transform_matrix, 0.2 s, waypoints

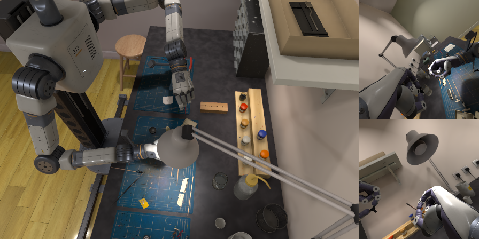R 558 -204 179, 66 75 -8, 69 -57 45, 0, tips 18 38 107, 20 51 108, 7 45 63, -10 43 56, -22 42 51. L 550 -102 248, 26 -35 -90, -27 87 -42, 6, tips 17 -30 107, 18 -58 108, 6 -44 67, -9 -42 60, -21 -40 54. Base. Camera 657 -608 958, -12 53 -84, 97 23 0
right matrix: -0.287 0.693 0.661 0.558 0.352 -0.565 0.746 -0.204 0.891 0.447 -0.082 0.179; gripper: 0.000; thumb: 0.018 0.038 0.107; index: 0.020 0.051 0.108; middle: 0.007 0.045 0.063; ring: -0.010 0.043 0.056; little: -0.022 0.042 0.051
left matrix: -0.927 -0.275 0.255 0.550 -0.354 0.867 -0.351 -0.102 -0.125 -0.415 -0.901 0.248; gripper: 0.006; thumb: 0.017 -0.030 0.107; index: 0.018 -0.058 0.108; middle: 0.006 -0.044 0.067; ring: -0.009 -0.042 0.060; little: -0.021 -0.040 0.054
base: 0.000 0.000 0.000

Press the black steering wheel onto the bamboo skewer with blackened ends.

right matrix: -0.214 0.750 0.626 0.553 0.464 -0.485 0.741 -0.246 0.859 0.449 -0.245 0.175; thumb: 0.018 0.045 0.103; index: 0.021 0.044 0.103; middle: 0.007 0.044 0.062; ring: -0.011 0.043 0.056; little: -0.021 0.041 0.051
left matrix: -0.927 -0.275 0.255 0.550 -0.354 0.867 -0.350 -0.102 -0.125 -0.415 -0.901 0.248; gripper: 0.000; thumb: 0.017 -0.032 0.105; index: 0.019 -0.053 0.106; ring: -0.010 -0.042 0.060
